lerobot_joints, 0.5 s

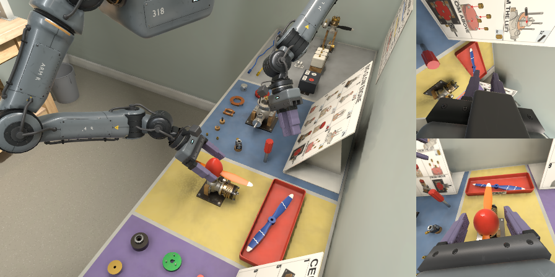R joints 16 50 -90 122 38 -36 -150, 341 -85 124, 70 41 -58, 51 -86 0, 80. L joints 85 50 -134 128 8 -52 -163, 436 135 202, 67 -30 -68, 70 -6 71, 28. Torso joints 671. Base. Camera 759 -510 838, -52 48 -71, 67 74 2
{"right_j1.pos": 16.3, "right_j2.pos": 50.5, "right_j3.pos": -89.5, "right_j4.pos": 122.0, "right_j5.pos": 38.3, "right_j6.pos": -35.9, "right_j7.pos": -149.5, "right_grip.pos": 85, "left_j1.pos": 84.8, "left_j2.pos": 50.3, "left_j3.pos": -134.3, "left_j4.pos": 128.4, "left_j5.pos": 7.7, "left_j6.pos": -51.8, "left_j7.pos": -163.5, "left_grip.pos": 30, "t1.pos": 671.2, "forward.pos": 0.0, "left.pos": 0.0, "turn_left.pos": 0.0}

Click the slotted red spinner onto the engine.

{"right_j1.pos": 18.3, "right_j2.pos": 54.7, "right_j3.pos": -87.9, "right_j4.pos": 130.1, "right_j5.pos": 35.5, "right_j6.pos": -40.4, "right_j7.pos": -149.4, "right_grip.pos": 85, "left_j1.pos": 84.8, "left_j2.pos": 50.2, "left_j3.pos": -134.3, "left_j4.pos": 128.3, "left_j5.pos": 7.7, "left_j6.pos": -51.8, "left_j7.pos": -163.4, "left_grip.pos": 30, "t1.pos": 671.2, "forward.pos": 0.0, "left.pos": 0.1, "turn_left.pos": 0.0}
